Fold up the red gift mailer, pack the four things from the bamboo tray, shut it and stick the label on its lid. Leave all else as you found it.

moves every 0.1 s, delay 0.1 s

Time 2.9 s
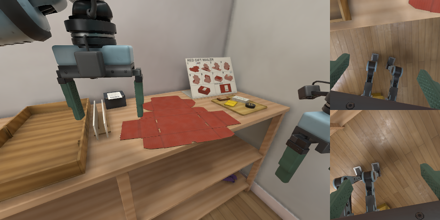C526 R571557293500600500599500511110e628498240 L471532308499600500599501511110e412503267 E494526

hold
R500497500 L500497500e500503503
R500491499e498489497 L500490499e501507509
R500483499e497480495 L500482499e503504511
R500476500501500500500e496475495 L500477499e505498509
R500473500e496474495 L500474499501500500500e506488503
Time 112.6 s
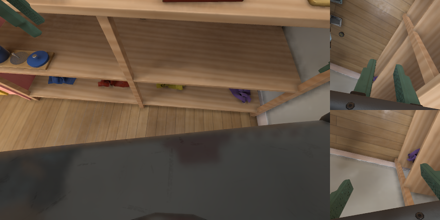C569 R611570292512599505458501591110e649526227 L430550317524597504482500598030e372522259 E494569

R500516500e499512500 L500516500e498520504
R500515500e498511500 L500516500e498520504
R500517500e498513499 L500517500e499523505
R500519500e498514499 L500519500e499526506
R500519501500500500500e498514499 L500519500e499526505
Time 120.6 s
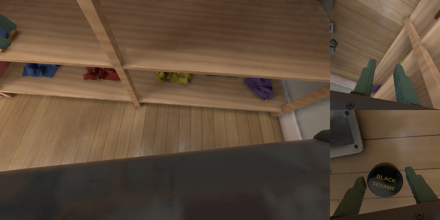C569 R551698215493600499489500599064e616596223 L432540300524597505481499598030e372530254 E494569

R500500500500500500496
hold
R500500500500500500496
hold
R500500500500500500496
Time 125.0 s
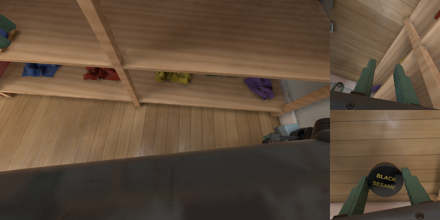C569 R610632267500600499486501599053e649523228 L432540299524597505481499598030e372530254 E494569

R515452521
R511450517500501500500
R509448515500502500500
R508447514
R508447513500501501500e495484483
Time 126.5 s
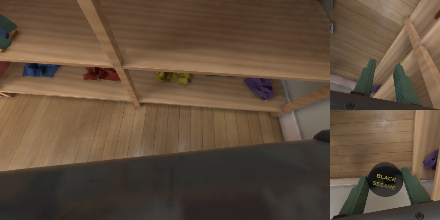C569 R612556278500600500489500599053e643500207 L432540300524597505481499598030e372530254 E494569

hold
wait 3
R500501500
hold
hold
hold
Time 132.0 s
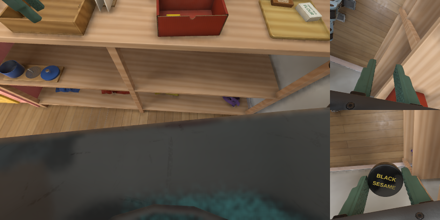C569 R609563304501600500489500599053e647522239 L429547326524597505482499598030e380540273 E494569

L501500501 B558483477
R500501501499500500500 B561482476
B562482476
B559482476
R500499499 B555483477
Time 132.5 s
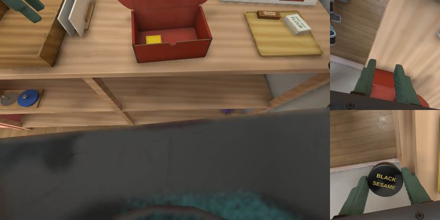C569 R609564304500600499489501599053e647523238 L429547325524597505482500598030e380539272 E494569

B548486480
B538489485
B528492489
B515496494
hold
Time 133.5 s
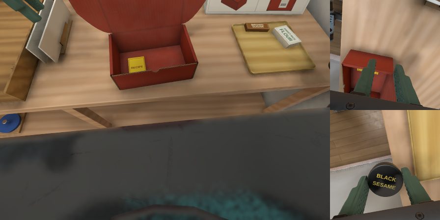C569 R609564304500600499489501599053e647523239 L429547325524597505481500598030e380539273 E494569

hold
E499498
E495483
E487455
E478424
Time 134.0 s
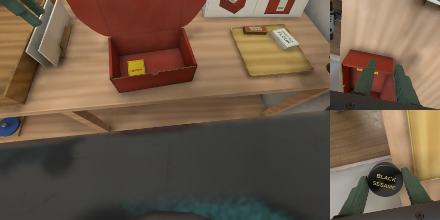C567 R608564305500600499488501599053e647523240 L428548324524597505480499598030e379540271 E494567

E472404
E472403
E478425
hold
hold
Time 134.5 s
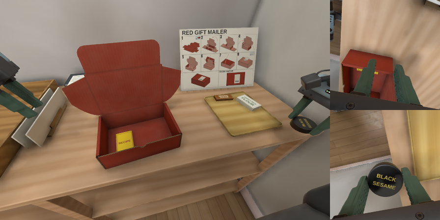C541 R598572312500600499475501597053e645531252 L417556307523597508468499595030e376548248 E486541

hold
hold
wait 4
R500501500
R499502501500501500500
R498502501e500511505
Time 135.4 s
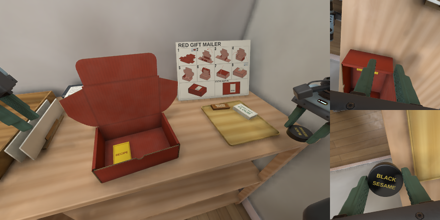C539 R597573312501600499474501597053e645533254 L417557306523597509467499594030e376549246 E486539

R497503501500501500500e500516507
R497505502500502500500e499519509
R496506503500502500500e498520510
R494507503500502500500e497522510
R492507503500503500500e497520512
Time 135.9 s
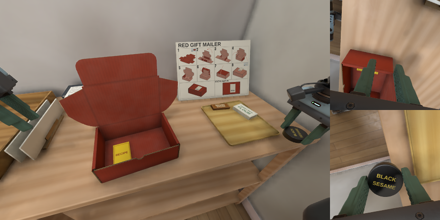C539 R595576314500600499477501597053e644543259 L417557306522597509467499594030e376549246 E486539

R490508504500503500500e495517514
R488508506500502500500e494514515
R485508507500502500500e493514516
R483508507500502500500e490513519
R479508508e490511519
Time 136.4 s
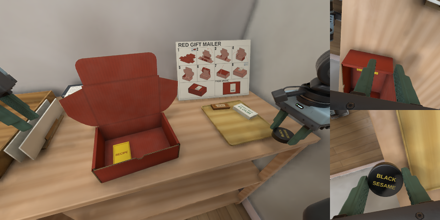C539 R589580316501600499482501598053e640551267 L417556305523597509466499594030e376549246 E486539

R476507509500501500500e488509521
R473506510e486506523
R470505510e483503526
R467502510501499501500e482500526
R465500509e481496526
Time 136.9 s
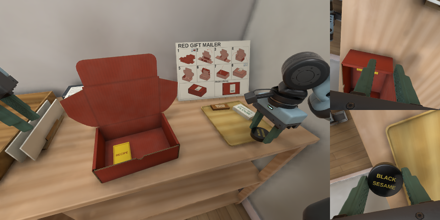C539 R575584321501600499483501598053e632554280 L416557306522597509467499594030e376549246 E486539

R464498508500498501500e480492526
R465496507e479488525
R466494507500498500500e478485524
R467493506501498500500e479482521
R469492505e480480518
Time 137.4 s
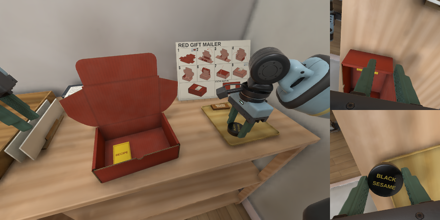C539 R557582325500600499480501598053e623549291 L417557306522597509467499594030e376549246 E486539

R471492504500499501500e480479516
R474492504e483480513
R477491504e485478510
R481490503e487479508
R485490503e488481505 Le500499500
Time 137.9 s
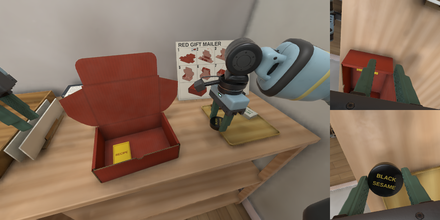C539 R542577327500600500478500598053e612536299 L417557306523597509467499594030e376549246 E486539

R487492503e490484504
R490493502500501500500e493486502
R493494502e494487501
R495495501e497490500
R497497501e498494500
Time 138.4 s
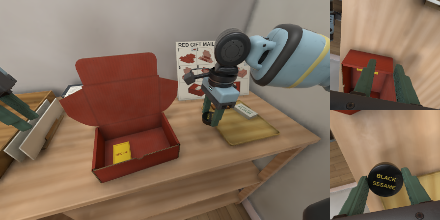C539 R536573328500600500479500598053e607528301 L417556306523597509467499594030e376549246 E486539

R499499501
R500500501500501500500
R500499500
hold
hold
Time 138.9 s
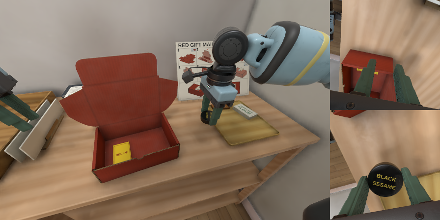C539 R536573329500600500480500598053e607528301 L417557306522597509467499594030e376549246 E486539

hold
hold
R500500499
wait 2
R500499500
hold
R498500500
R481500497
R462501494
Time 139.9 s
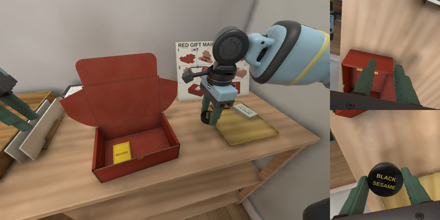C539 R535572328500600500480500598053e607528301 L416557306522597509466499594030e376549246 E486539

R451501491e463493516
R450501491500499500500e458492515
R451500490e457494513
R452502489e459495510
R452503488
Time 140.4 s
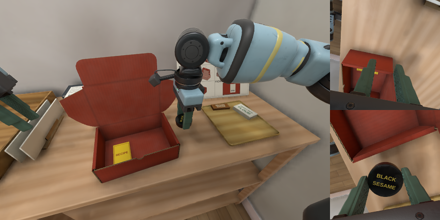C539 R512573324500600500479500598053e587525308 L417557306522597509466499594030e376549246 E486539

R452502489
R452502488
R452502488
R452502488e453498498
R452502488e453498495
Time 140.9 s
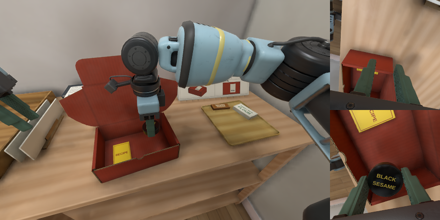C539 R483574316500600500479500598053e558524311 L417557306522597509466499594030e376549246 E486539

R452502488e454499492
R454503488e456502490
R471502493e472500492
R489500497e490500497
hold
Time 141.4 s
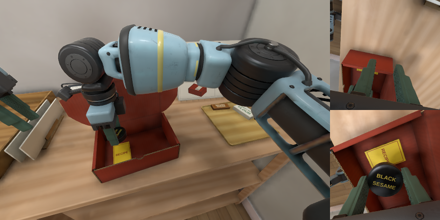C539 R463575311501600500479500598053e540523307 L417556305523597508466500594030e376548246 E486539

hold
hold
hold
R500516501
R500531501
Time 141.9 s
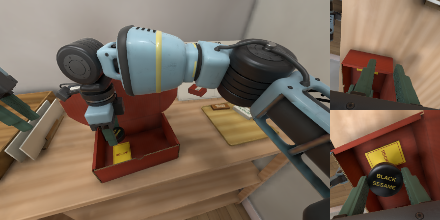C539 R463576311500600500479500598053e540525307 L417557306523597509467499594030e376549246 E486539

R501539501
R500536500e501516504
R500527500
R500517500
R500512500
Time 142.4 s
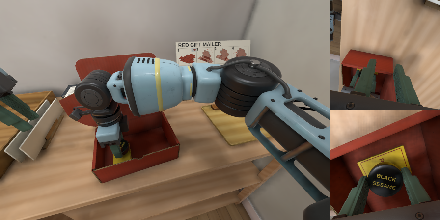C539 R463593311500600500479500598053e540533309 L417557305523597509466499594030e376549246 E486539

R500512500500501500516
R500507500
R500502500
hold
hold
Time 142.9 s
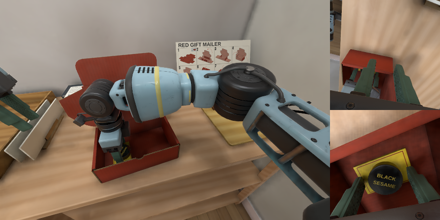C539 R463597311500600500480500598069e540535309 L417557306523597509466499594030e376549246 E486539

hold
R500473500
R502447500500500500513e503471496
R512444502500502500500e512467497
R525458505500506500500
R543477510500511500500
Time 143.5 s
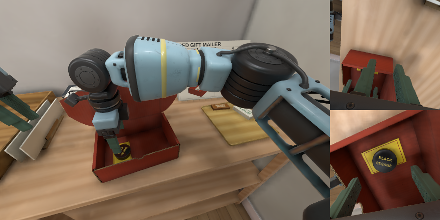C539 R468577313500600500484500599082e546524309 L417557306523597509467499594030e376549246 E486539

R556491514500515500500
R563499515500517499500e559499505
R564499515500517499500e561499500
R564499515499517500500e561499495
R564500515499517500500e559502491
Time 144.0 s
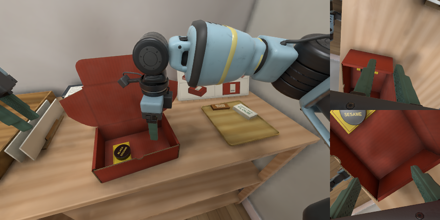C539 R497574320500600501511499599082e570523311 L416557306523597509466499594030e376549246 E486539

R563500518500516500500e557504487
R562502521500516499500e551506485
R559505526500517499500e546509484
R557508529500517499500e538511485
R557510531499517500500e534510484
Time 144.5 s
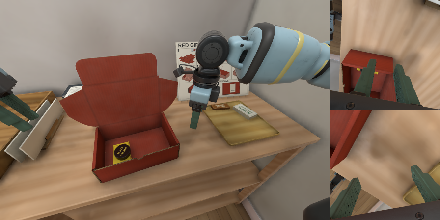C539 R533576333500600500544500590082e604527302 L416557306523597509466499594030e376549246 E486539

R556510532500517500500e530509484
R556509532500516500500e524508486
R556509531500516499500
R556509532500517499500
R556509532500517500500
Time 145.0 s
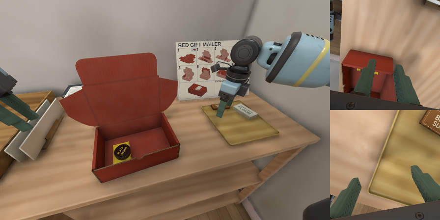C539 R563581351500600500569500572082e616531295 L417557305523597509466499594030e376549246 E486539

R556510532500517500500
R556510531501516500500e504503498
R556509531501516499500
R552508530501516499500
R532506519500510500500
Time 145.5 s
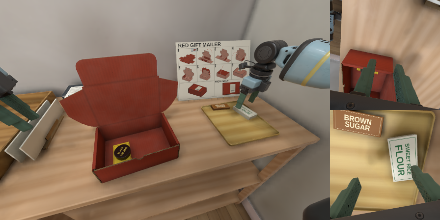C539 R593586368500600500588500547082e618535295 L416557306522597509466499594030e376549246 E486539

hold
hold
hold
hold
hold
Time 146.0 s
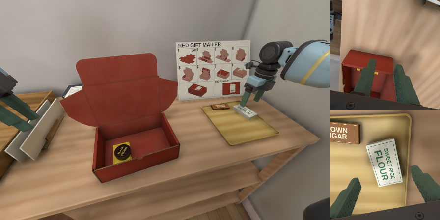C539 R596586369500600500589500545082e617535295 L416557306522597509466499594030e376549246 E486539

hold
R499500501
hold
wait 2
R495516509500499500497
R491532517500498500500
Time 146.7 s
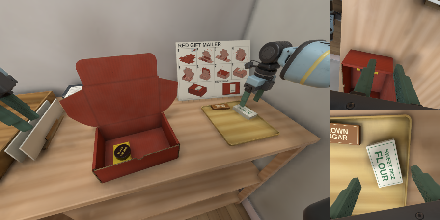C539 R595587370500600500589500545081e617535295 L417557306522597509467499594030e376549246 E486539

R492536514500499500497
R497529505e495508505
R500516500501500500497
hold
R500500500500500500497
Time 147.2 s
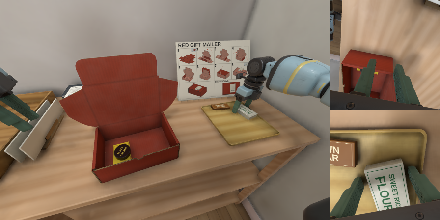C539 R593601374500600500588500547073e612540300 L416557306522597509467499594030e376549246 E486539

hold
R500500500500500500497
hold
R501500500500500500497
R500500500
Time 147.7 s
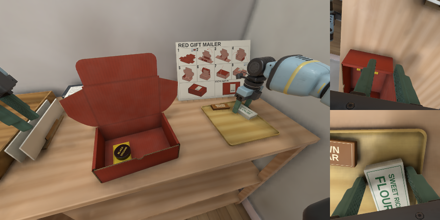C539 R593601374500600500588500547064e612540299 L417557306523597509467499594030e376549246 E486539

R500500500500500500497
hold
R500500500500500500497
hold
R500500500500500500497
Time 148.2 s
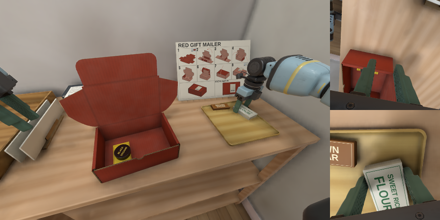C539 R593601374500600500588500547058e612540300 L417557306523597509467499594030e376549246 E486539

hold
R500500500500500500497
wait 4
R495476497
R487454493500498500500
R472457484500491500500
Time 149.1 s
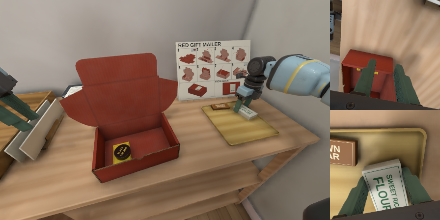C539 R592598374500600500588500547054e612539299 L416557305522597508467500594030e375549245 E486539

R459475473500483499500
R451486468500479499500e505491495
R448489467500479500500e501491498
R445490465499479500500e496491501
R444490465499479500500
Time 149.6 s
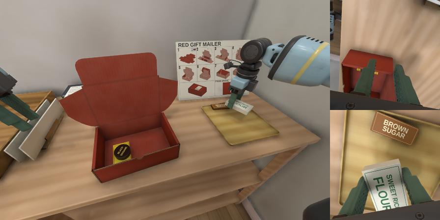C539 R568583358500600501569499573054e614532297 L416557306523597509467499594030e376549246 E486539

R445491465499478500500
R445489465500478501500
R446490465500479501500e479490511
R445490465499479500500e473488513
R444490466499479500500e469489514
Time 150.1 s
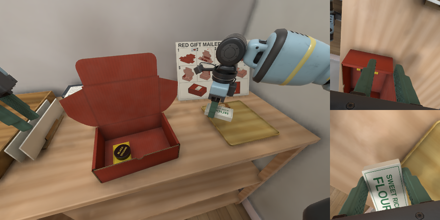C539 R542577341500600501539499592054e607528301 L417557306522597509467499594030e376549246 E486539

R445491468500479500500e465490514
R442495473500479500500e458492515
R439499478500479500500e451495515
R437502483499479501500e446497513
R437504485499479501500
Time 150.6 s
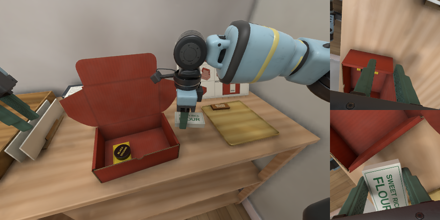C539 R511574325501600501500499600054e586523308 L416557306522597509467499594030e376549246 E486539

R437504486500479500500
R441504486500480500500
R464502491500488501500
R488501497
hold
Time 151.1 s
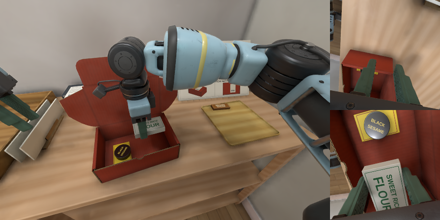C539 R481576317500600500466500594054e558525311 L417557306523597509467499594030e376549246 E486539

hold
hold
hold
R500518501e500504501
R500537501
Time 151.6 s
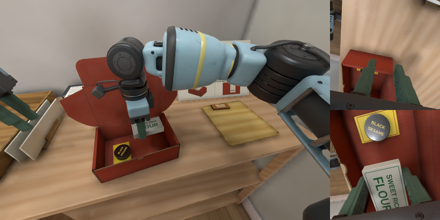C539 R481577318499600500466500594054e558526311 L417557306523597509467499594030e376549246 E486539

R501547501
R500543501
R500531500
R500518499
R500512500
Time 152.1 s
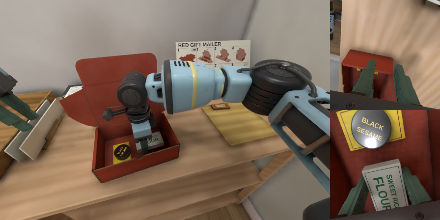C539 R481597318500600500466500594054e558536313 L416557306523597509466499594030e376549246 E486539

R500511500500499500516
R500507500
hold
hold
R500500500
hold
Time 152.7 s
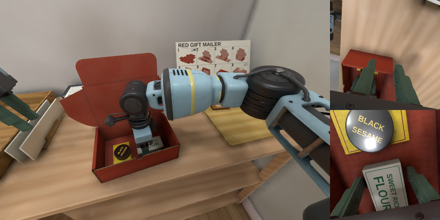C539 R481601318500600500466500594070e558538313 L417557306523597509466499594030e376549246 E486539

hold
R500473500e501481498
R501447500500500500493
R506438501
R514449501500501499500
R532466506500502500500e531484497
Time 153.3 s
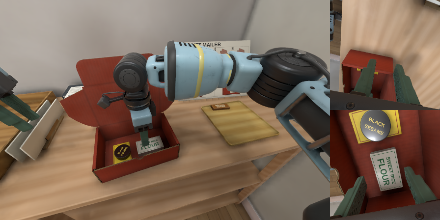C539 R483581318500600500466500594063e559528312 L416557306523597509467499594030e376549246 E486539

R550485510500503500500e547492497
R561495512500504500500e557500495
R563498513500504500500e558502491
R560501518500503500500
R556503524499503499500
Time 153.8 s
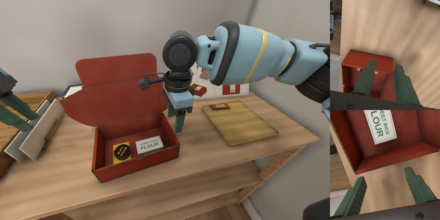C539 R514574325499600501472499596063e589525308 L416557306523597509466499594030e375549246 E486539

R551507534499504499500
R546509542500504500500e525507491
R545511544500503500500
R545511545500503499500
R545512545500504499500
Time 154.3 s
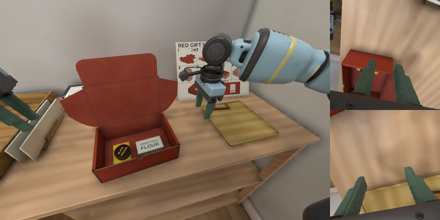C539 R539579347500600499478500598063e603531304 L416557306523597509466499594030e376549246 E486539

R544511545501504500500
R544511545501504500500e500505501
R544510545501504500500e494504505
R542510544501503500500e488505508
R540511542500503500500e481506510
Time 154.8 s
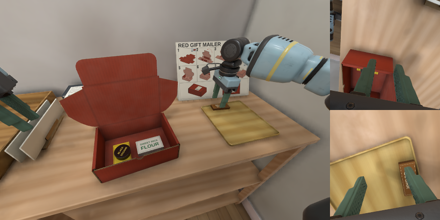C539 R561584369500600500485500599063e604534304 L416557306522597509466499594030e376549246 E486539

R526507528
hold
hold
hold
hold
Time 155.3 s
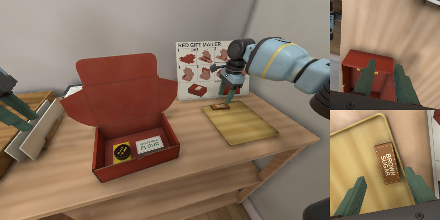C539 R570586378500600500487500599063e598535307 L417557306523597509467499594030e376549246 E486539

hold
R501516502501499500497
R502531504
R502533503500499500500
R500524502500499500497
R499512500
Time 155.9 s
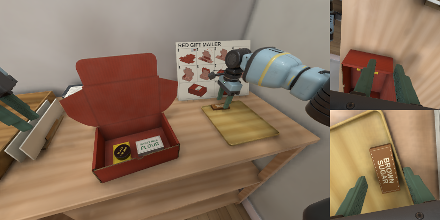C539 R570597379500600500485500599056e598541307 L416557306522597509466500594030e376549246 E486539

R499503500500500500497
R500500500
R500501500500500500497
hold
R501500500500500500497
